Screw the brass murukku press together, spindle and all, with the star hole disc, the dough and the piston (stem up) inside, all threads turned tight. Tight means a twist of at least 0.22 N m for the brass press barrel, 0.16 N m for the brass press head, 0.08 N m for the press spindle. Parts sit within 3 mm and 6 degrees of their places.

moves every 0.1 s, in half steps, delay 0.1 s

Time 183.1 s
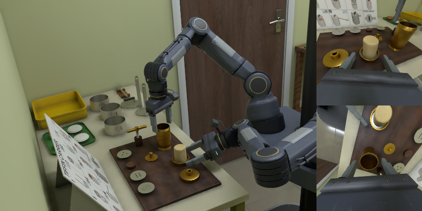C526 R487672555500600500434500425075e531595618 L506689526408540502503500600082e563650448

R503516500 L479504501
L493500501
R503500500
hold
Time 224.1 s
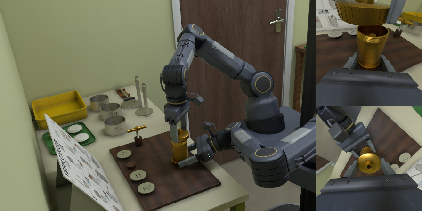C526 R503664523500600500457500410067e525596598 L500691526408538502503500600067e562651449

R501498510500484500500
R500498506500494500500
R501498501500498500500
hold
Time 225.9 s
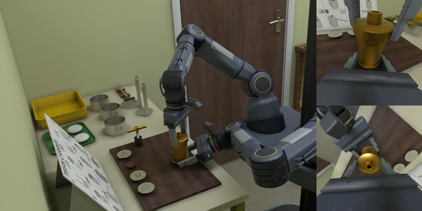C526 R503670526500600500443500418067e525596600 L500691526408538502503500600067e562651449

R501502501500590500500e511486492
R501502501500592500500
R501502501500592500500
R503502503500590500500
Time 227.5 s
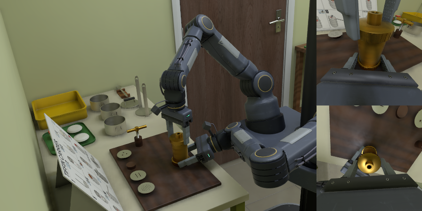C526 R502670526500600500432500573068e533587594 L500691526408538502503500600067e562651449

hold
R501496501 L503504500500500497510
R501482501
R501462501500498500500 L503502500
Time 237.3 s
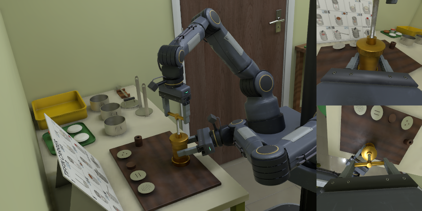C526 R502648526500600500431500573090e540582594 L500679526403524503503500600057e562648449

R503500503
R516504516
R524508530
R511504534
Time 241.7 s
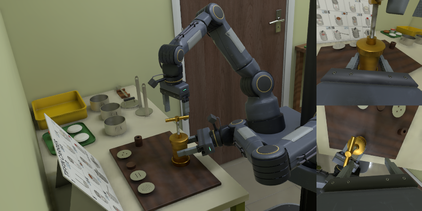C526 R503652539500600500437500578093e545579604 L500679526403524503503500600057e563648448

hold
R503498500500500500500
hold
R496498496
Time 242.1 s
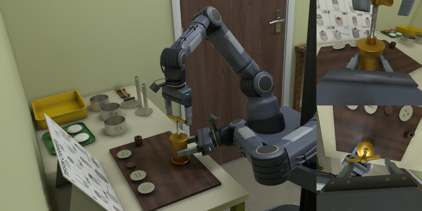C526 R504652532500600500438500578093e541581599 L500679526403524503503500600057e563648448

R468498476
R436500462
R417502484500502500500
R419500527
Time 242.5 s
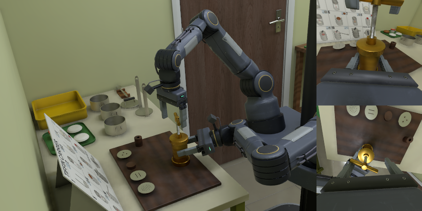C526 R497652527500600500438500578093e536584594 L500679526403524503503500600057e563648449

R445498566
R481500586e514490557
R529500584e539474568
R566500561500502500500e556466560
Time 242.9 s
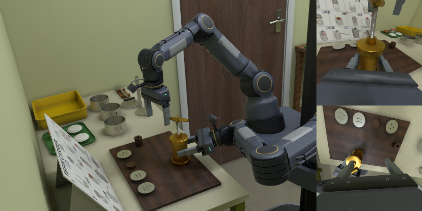C526 R485652538500600500438500579094e535586599 L500679526403524503503500600057e563648449

R586498516
R586500476500502500500
R560500435
R523500415
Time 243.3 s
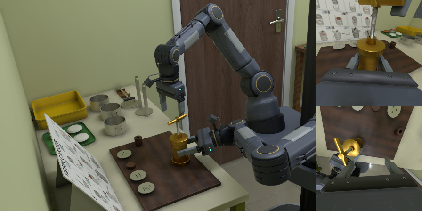C526 R501653543500600500439500580093e545579606 L500679526403524503503500600057e563648448

R476500419501502499500
R439500439500502500500
R417500481
R418500525
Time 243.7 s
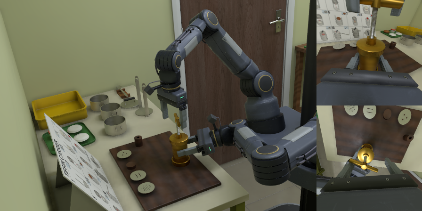C526 R498653527500600500440500580093e536584594 L500679526403524503503500600057e562648449

R445500566499502501500
R481500586e514490557
R529500584501502501500e539476565
R566500564
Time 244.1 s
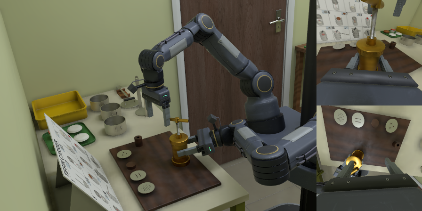C526 R485653536500600500441501581094e535586599 L500679526403524503503500600057e563648448

R586498519
R588498475500502500500
R561500434
R524500414
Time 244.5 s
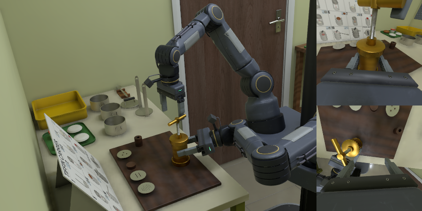C526 R501653543499600500442500581093e545580606 L500679526403524503503500600057e563648448

R476500419
R439500442
R418502483500502500500
R418502525
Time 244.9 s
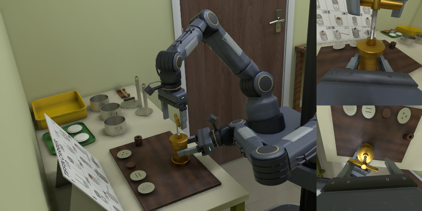C526 R498653528500600500442500581093e537584595 L500679526403524503503500600057e562648449

R443500565499502501500 L503504500
R480500588e514490559
R529498584500502500500
R566498561500502500500
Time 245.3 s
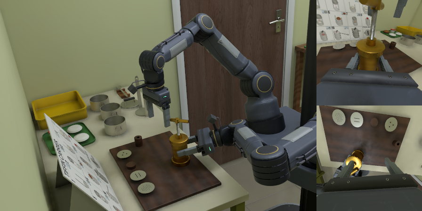C526 R486654536500600500443500582094e535586599 L500679526403524503503500600057e563648449

R588498517
R589500476
R557500438
R521500419500502500500
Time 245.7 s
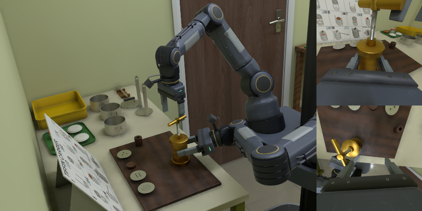C526 R501654543500600500444500583093e545579607 L500679526403524503503500600057e563648448

R487500431
R472500460
R477500486
R492500497500500500500
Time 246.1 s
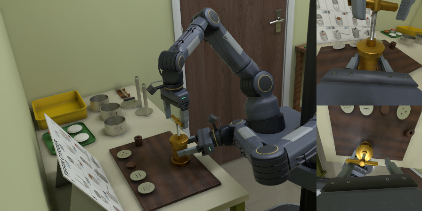C526 R501654530500600500445500583094e539582598 L500679526403524503503500600057e562648449

R500498500
hold
R503498500500500500461
R507498493
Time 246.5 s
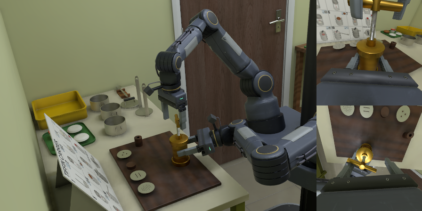C526 R500654530500600500444500583094e538583597 L500679526403524503503500600057e563648449

R511498486
R516498482
R514498483500504500500
R509498489500516500500
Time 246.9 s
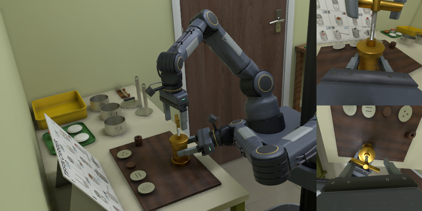C526 R501654527500600500444500583080e538583596 L500679526403524503503500600057e563648449

R504498496500532500500
R503498500500552500500e503498497
R501498501500568500500
R501498501500576500500
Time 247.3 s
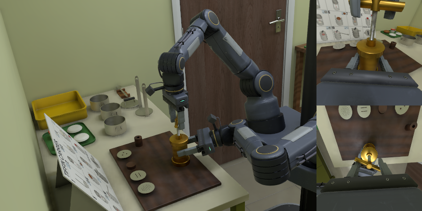C526 R502654526500600500465500594055e538583594 L500679526403524503503500600057e562648449

R503498500499578501500
R503500500499578501500
R503500500500578500500
R503500500501576499500
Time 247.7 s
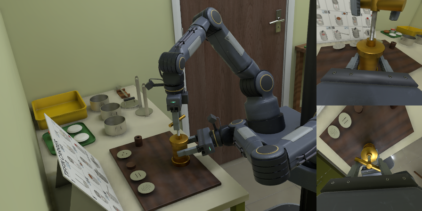C526 R502654526500600500521500598055e541580593 L500679526403524503503500600057e562648449

R501498501500576500500
R501498501500562500500e504498496
R501498501500552500500
R503498500500544500500
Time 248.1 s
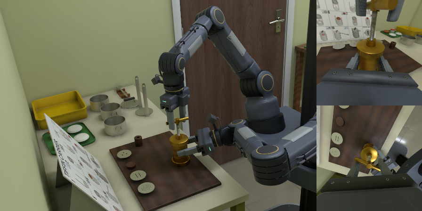C526 R502654526500600500567500574055e543579591 L500679526403524503503500600057e563648448

R503498500500542500500
R500498500500526500500
hold
hold
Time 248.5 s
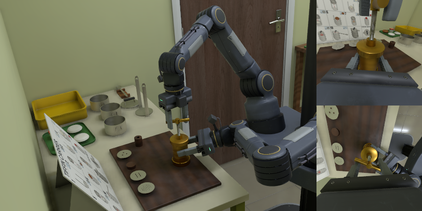C526 R503654526501600500583499555056e544579590 L500679526403524505505500600057e563648447

R500496500499500501515
R500494500499494501500
R500490500500490500500
R501484501501488501500 L501502499500498500529
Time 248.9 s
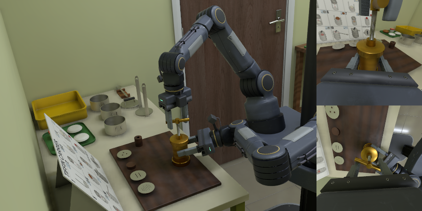C526 R502654526500600500582500558061e544579590 L500679526403524504504500600057e563648448

R503468500501490501500
R504450501499496501520 L501498499
R504446507497496506500
R504456516496492510500
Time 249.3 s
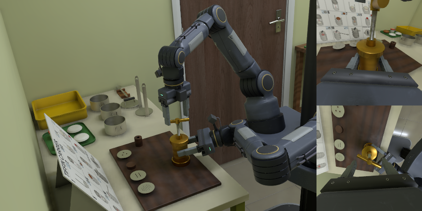C526 R502647526500600500578500563084e546578591 L500679526403524503503500600060e563648448

R506472525493486516500
R507484535491482523500 L504498501
R508490540490478527500 L518496501
R510492538489476528500 L534494500
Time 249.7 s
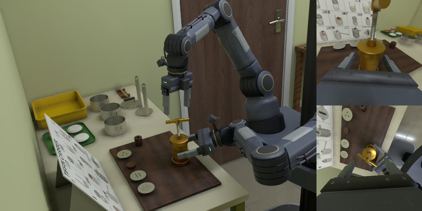C526 R503641530491599495572510568091e553574599 L500679526403524503503500600086e563648448

R510492538489478528500 L551492497500498497500
R508490540490478527500 L561488493
R508490540490478527500 L558480479500500492500
R510490535489480525500 L547474462500500483500
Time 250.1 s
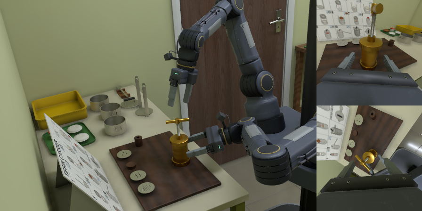C526 R505639539470594483554531578091e567571612 L510678525403525502502500600086e563647448

R508492525491486520500 L528470446499500476500
R506494520494490514500 L517468441499500473500
L511472452500500477500
L510478468500500483500e548468469
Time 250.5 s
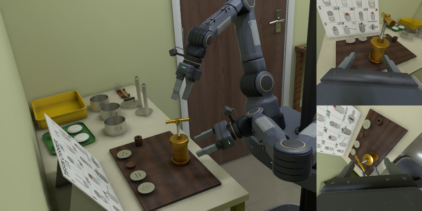C526 R506638545459587473538544582091e580571620 L517672515408540502503500600086e575637437

L504490484
hold
hold
L503498500
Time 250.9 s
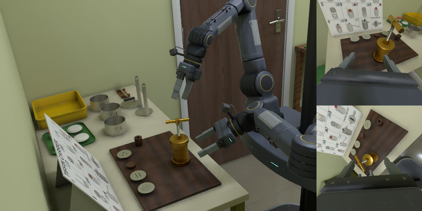C526 R506638546459587472538544582091e580571620 L518669511412547503503500600086e582633433

hold
hold
hold
hold
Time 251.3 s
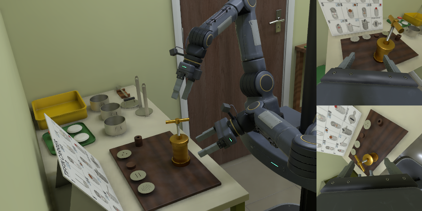C526 R506638546459587472538544582091e580571620 L518669510412547502503500600086e582633432

hold
hold
hold
hold
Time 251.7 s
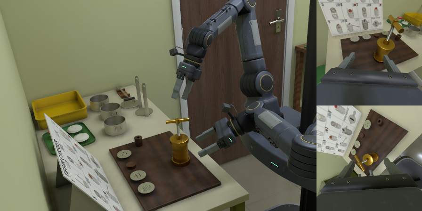C526 R506638546459587472538544582091e580571620 L518669510412547502503500600086e582633433

done
